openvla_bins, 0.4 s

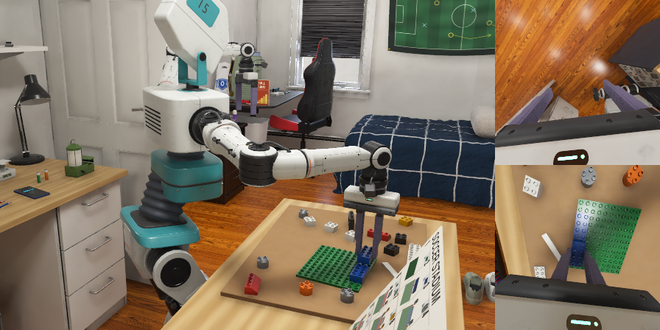R 309 224 1214, -1 96 28, -88 -14 45, 30. L -7 -247 2085, -1 96 28, 47 25 -85, 128. Base. Camera 610, 1 -96 -28

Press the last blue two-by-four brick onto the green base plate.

128 137 130 128 129 128 1 128 128 128 128 128 128 255 128 128 128
